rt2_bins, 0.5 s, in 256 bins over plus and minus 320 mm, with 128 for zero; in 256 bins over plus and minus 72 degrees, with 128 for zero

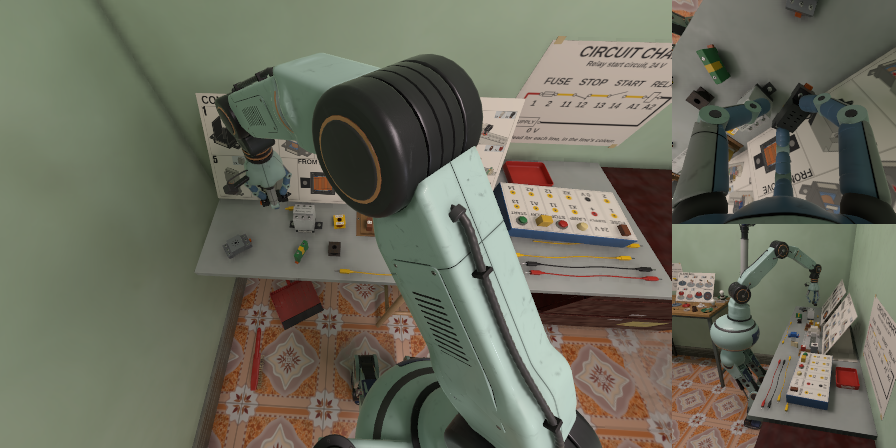R 434 392 128, 0 0 -100, 94 35 0, 39, tips 0 -26 145, 26 13 146, -24 12 146. Base. Camera 39 213 673, 51 2 -86, 4 -100 0

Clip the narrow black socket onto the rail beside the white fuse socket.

0 132 74 129 128 129 167 211 128 128 128 128 128 128 128 128 128 128 128 128
